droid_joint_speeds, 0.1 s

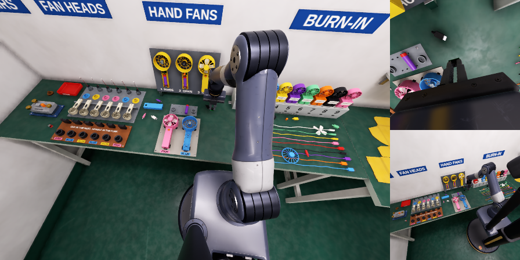R joints -14 49 82 0 49 17, 537 120 88, 0 0 -100, -4 -100 0, 11. Torso joints 535. Base. Camera 7 161 743, 49 6 -87, 11 -99 0

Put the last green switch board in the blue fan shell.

[-0.48, -0.25, 0.49, -0.02, -0.25, 0.45, 0.92, 0.000, 0.000, 0.000, 0.00]
